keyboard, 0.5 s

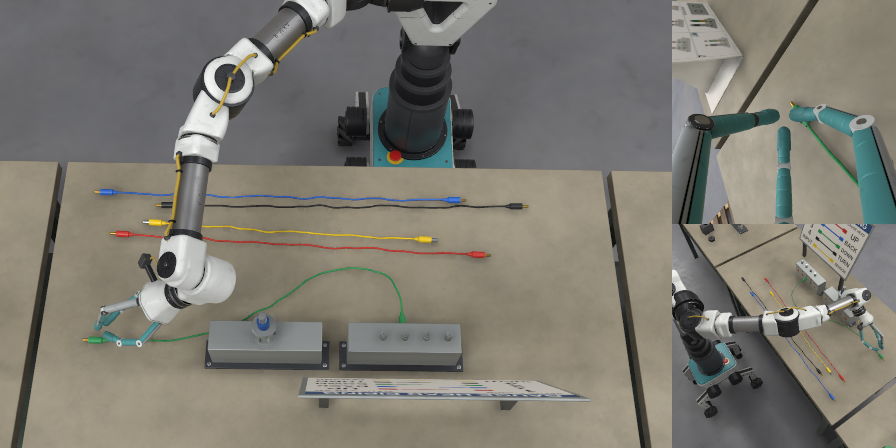R -421 1633 549, -77 63 -11, 63 77 8, 13, tips 0 -12 199, 12 7 200, -11 7 200. Base. Camera 1703, 2 90 43, 100 -2 0

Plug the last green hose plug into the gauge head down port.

> a11 f23 s2 z12 thumb 0 -1 0 index -1 -1 0 middle 0 -1 0
